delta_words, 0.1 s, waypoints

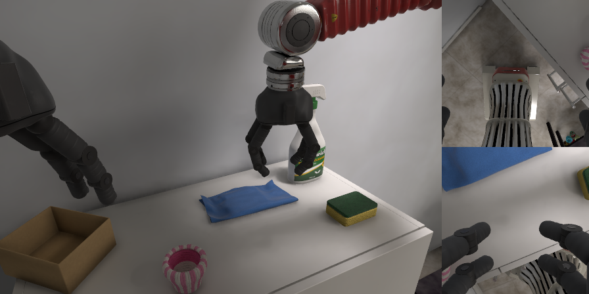R 98 251 482, 0 100 9, 100 0 0, 45, tips 18 -30 147, 18 30 146, -18 30 146, -18 -30 146. L -165 151 182, 0 100 0, 37 0 93, 126, tips 18 74 147, 18 -74 147, -18 -74 147, -18 74 147. Camera 427, -2 40 92, 100 5 0

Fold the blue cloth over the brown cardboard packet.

done
